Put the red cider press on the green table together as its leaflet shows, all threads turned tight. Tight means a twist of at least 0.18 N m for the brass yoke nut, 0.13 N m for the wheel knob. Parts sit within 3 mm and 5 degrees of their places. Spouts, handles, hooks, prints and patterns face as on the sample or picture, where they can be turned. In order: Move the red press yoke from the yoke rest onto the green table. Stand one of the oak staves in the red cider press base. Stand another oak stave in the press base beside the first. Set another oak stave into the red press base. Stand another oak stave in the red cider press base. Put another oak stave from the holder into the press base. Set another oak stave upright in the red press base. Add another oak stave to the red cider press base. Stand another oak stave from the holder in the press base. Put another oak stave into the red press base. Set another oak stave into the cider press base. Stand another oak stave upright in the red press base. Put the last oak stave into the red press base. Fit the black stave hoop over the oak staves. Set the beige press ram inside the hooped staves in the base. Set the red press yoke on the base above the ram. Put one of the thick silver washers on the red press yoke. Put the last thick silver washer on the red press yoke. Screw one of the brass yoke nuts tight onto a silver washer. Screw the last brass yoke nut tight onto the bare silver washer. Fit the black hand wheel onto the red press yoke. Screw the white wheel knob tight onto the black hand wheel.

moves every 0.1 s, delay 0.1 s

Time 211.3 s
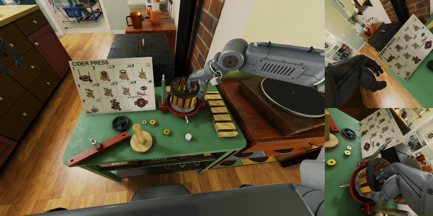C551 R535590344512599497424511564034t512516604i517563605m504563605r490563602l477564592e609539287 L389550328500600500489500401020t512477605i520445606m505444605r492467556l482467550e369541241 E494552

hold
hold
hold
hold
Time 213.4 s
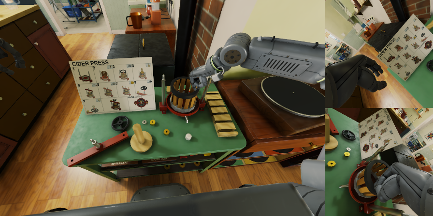C551 R535587344512599497424511564000t520540569i514542605m505537563r491534556l481532554e608538287 L389550328500600500489500401020t512477605i520445606m505444605r492467556l482467550e369541241 E494552

R504503517502500506500i500499500
R506508526502500509500i500499500
R507513528502500510500
R507516522502500508500
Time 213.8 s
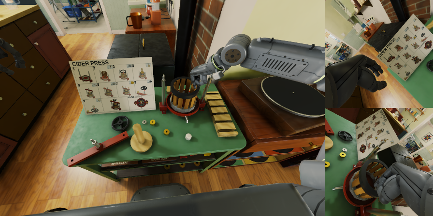C551 R536588350506600498423506564000t518538568i515540605m505536562r491534556l482532550e609540288 L389550328500600500489500401020t512477605i520445606m505444605r492467556l482467550e369541241 E494552

R507517512e501506500
R506513504e501503499
R506508499
R506503498
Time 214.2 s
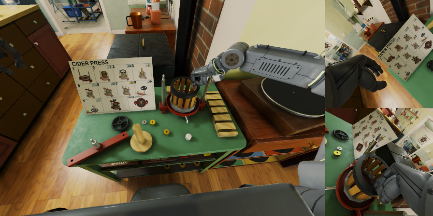C551 R538593354500600500423500564000t518538568i515540605m505536562r491534556l482532550e609543288 L389550328500600500489500401020t512477605i520445606m505444605r492467556l482467550e369541241 E494552

R506501497
hold
R503500498
R499499499
